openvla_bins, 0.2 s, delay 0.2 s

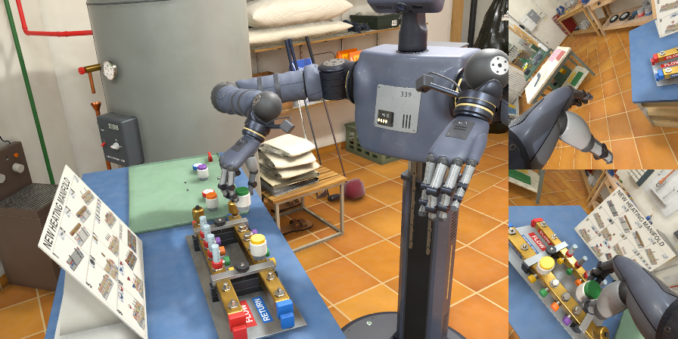R -31 58 1186, 7 92 38, -82 27 -51, 32, tips 15 22 124, 24 69 125, 6 69 125, -10 42 56, -22 42 51. L 319 47 816, 8 92 38, 70 -32 64, 96, tips 15 12 123, 21 -106 124, 4 -106 125, -13 -107 122, -28 -104 102. Base. Camera 682, -8 -92 -38

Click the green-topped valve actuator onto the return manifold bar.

133 152 125 128 127 128 46 128 128 128 128 128 128 128 128 128 128 128 128 128 128 128 128 128 128 128 128 128 255 128 128 128 128 128 128 128 128 128 128 128 128 128 128 128 128 128 128
